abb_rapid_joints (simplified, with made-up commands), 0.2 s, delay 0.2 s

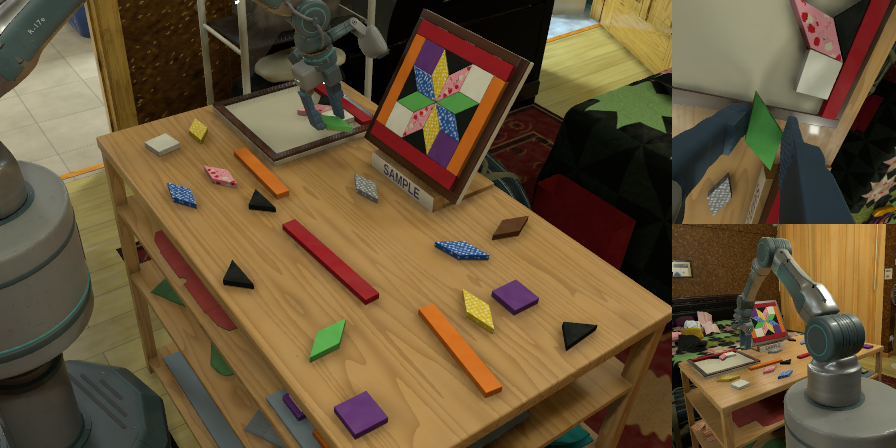R joints 21 44 82 3 36 81, 697 -251 77, 28 -8 -96, 92 -24 29, 38. Torso joints 79. Base. Camera -348 -1160 840, 60 52 -61, 66 -75 2
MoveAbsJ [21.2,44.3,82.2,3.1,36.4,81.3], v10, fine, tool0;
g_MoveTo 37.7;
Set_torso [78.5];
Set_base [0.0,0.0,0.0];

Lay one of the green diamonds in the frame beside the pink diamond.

MoveAbsJ [13.4,46.7,80.3,-0.4,35.7,91.6], v300, fine, tool0;
g_MoveTo 33.9;
